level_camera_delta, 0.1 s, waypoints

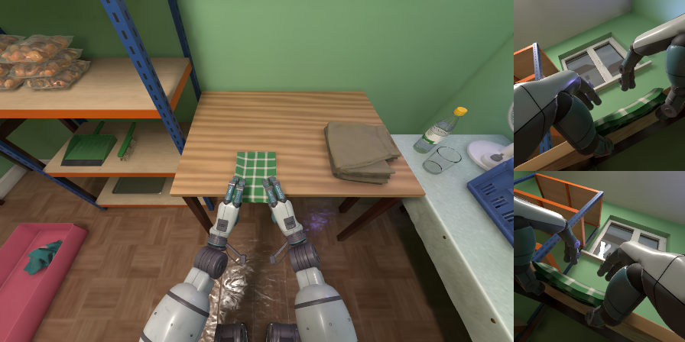R 44 600 336, -35 26 90, -13 -96 23, 75, tips 21 10 153, 30 105 155, 6 105 154. L -64 601 336, 24 25 94, -10 97 -24, 75, tips 22 -10 153, 30 -106 154, 6 -106 154. Base. Head 0 54. Camera 1381, 0 81 58, 100 0 0

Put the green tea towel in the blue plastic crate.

R500494487497500500499t499499500i500499500m500500500 L500494488499500500501t500500500i500500500m500500500 B501500500 E499500
